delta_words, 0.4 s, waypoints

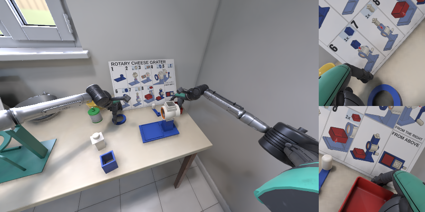R 121 441 546, -26 96 -6, -31 -2 95, 96, tips 15 -11 123, 24 105 125, 6 105 126, -10 41 63, -22 40 57. L -209 428 444, 0 100 -1, 6 -1 -100, 96, tips 15 9 124, 24 -101 126, 7 -103 126, -10 -40 66, -21 -40 59. Base. Camera 471, 3 62 78, 100 -6 0

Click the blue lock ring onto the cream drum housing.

R right 4 up 18 away 2 ccw 2t500505501i500497501m500498500r500500503l500500502 L open 1t500500500i500499500m500500500r500500500l500500500
